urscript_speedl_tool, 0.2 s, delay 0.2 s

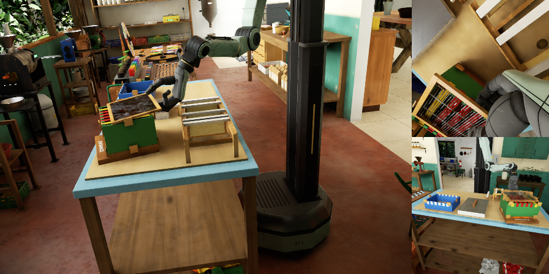R -237 362 1227, -92 21 -34, 20 98 7, 38, tips 19 29 148, 30 86 150, 8 86 150, -14 48 79. Base. Camera 1403, -3 40 91, 100 8 0

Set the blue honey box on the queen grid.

speedl(in_tool([0.000, -0.042, -0.038, 0.00, 0.00, 0.00]), a=5)
rq_move(174)
set_thumb([0.000, 0.000, 0.000])
set_index([0.000, 0.000, 0.000])
set_middle([0.000, 0.000, 0.000])
set_ring([0.000, 0.000, 0.000])
set_base([0.000, 0.000, 0.00])
